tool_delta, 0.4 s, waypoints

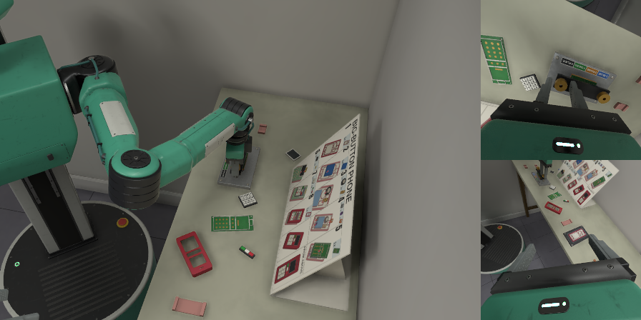R -401 829 365, 64 61 47, 75 -37 -55, 110. L -9 1064 898, -1 100 0, 4 0 100, 36. Base. Camera 1126, 0 76 65, 100 0 0

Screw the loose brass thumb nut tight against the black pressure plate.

R500500500500500500500 L500500500500500538482 B500500500
